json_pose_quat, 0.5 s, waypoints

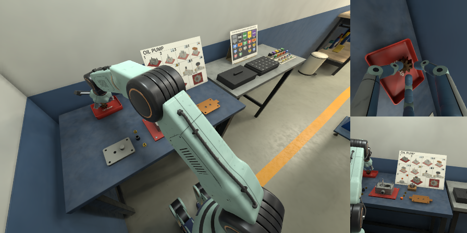R 719 222 67, 57 17 -81, 62 -73 29, 28, tips 0 -22 146, 19 11 146, -19 11 147. Camera 47 168 554, 55 -36 -76, -55 -84 0
{"arm": {"position": [0.719, 0.222, 0.067], "rotation": [0.034, 0.877, 0.365, 0.309], "gripper": 0.028, "thumb": [0.000, -0.022, 0.146], "index": [0.019, 0.011, 0.146], "middle": [-0.019, 0.011, 0.147]}}

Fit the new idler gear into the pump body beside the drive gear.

{"arm": {"position": [0.666, 0.166, 0.096], "rotation": [0.036, 0.881, 0.392, 0.262], "index": [0.020, 0.010, 0.146], "middle": [-0.019, 0.011, 0.146]}}
